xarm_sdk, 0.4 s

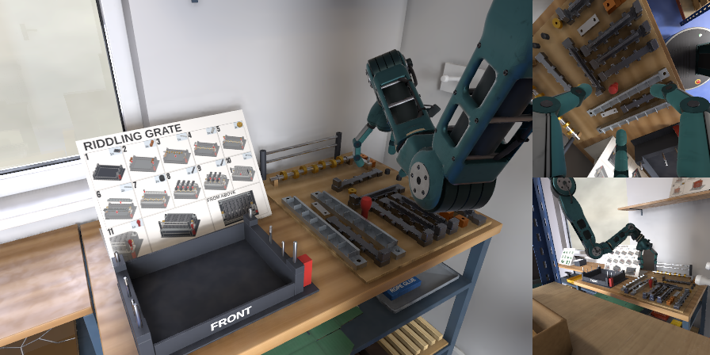R 507 -87 198, 9 -8 -99, -73 68 -12, 96, tips 0 -57 153, 49 28 152, -49 28 152. Base. Camera -205 324 562, 87 -15 -46, -18 -98 -1
arm.set_servo_cartesian([506.9, -87.5, 198.0, -173.4, 0.1, -132.9])
arm.set_gripper_position(555)
arm.move_thumb(0.0, -57.0, 152.9)
arm.move_index(48.7, 28.1, 152.5)
arm.move_middle(-48.7, 28.1, 152.5)
base.move(0.0, 0.0, 0.0)

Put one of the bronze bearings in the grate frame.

arm.set_servo_cartesian([502.8, -191.5, 192.6, -168.3, -0.3, -145.5])
arm.set_gripper_position(558)
arm.move_thumb(0.0, -56.9, 152.9)
arm.move_index(48.7, 28.4, 152.4)
arm.move_middle(-48.7, 28.4, 152.4)
